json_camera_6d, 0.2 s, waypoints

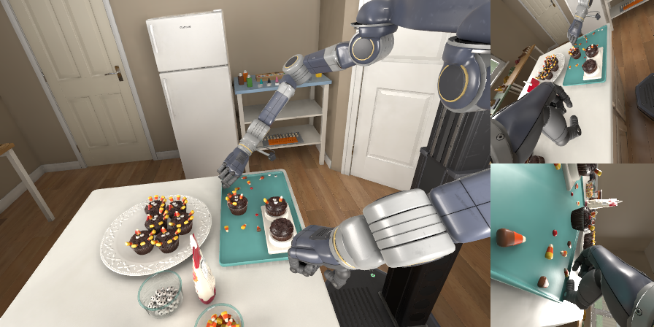R -80 75 975, -63 66 41, -10 46 -88, 9, tips 17 29 106, 18 64 108, 6 43 74, -10 40 66, -21 39 59. L 133 197 478, 10 85 52, 61 36 -70, 9, tips 17 -30 107, 18 -64 108, 6 -44 74, -10 -40 66, -22 -39 60. Base. Camera 575, -10 -85 -52
{"right": {"position": [-0.080, 0.075, 0.975], "rotation": [0.772, 0.595, 0.223, -0.096, 0.457, -0.884], "gripper": 0.009, "thumb": [0.017, 0.029, 0.106], "index": [0.018, 0.064, 0.108], "middle": [0.006, 0.043, 0.074], "ring": [-0.010, 0.040, 0.066], "little": [-0.021, 0.039, 0.059]}, "left": {"position": [0.133, 0.197, 0.478], "rotation": [0.784, -0.390, 0.483, 0.613, 0.360, -0.704], "gripper": 0.009, "thumb": [0.017, -0.030, 0.107], "index": [0.018, -0.064, 0.108], "middle": [0.006, -0.044, 0.074], "ring": [-0.010, -0.040, 0.066], "little": [-0.022, -0.039, 0.060]}, "base": [0.000, 0.000, 0.000]}

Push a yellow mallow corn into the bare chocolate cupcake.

{"right": {"position": [-0.080, 0.082, 0.976], "rotation": [0.773, 0.594, 0.223, -0.096, 0.457, -0.884], "gripper": 0.003, "thumb": [0.017, 0.034, 0.106], "index": [0.019, 0.058, 0.108], "middle": [0.006, 0.043, 0.074], "ring": [-0.010, 0.040, 0.066], "little": [-0.021, 0.040, 0.058]}, "left": {"position": [0.133, 0.197, 0.478], "rotation": [0.789, -0.387, 0.478, 0.607, 0.362, -0.708], "gripper": 0.008, "thumb": [0.017, -0.030, 0.106], "index": [0.018, -0.064, 0.108], "middle": [0.006, -0.044, 0.075], "ring": [-0.010, -0.040, 0.067], "little": [-0.021, -0.039, 0.060]}, "base": [0.000, 0.000, 0.000]}
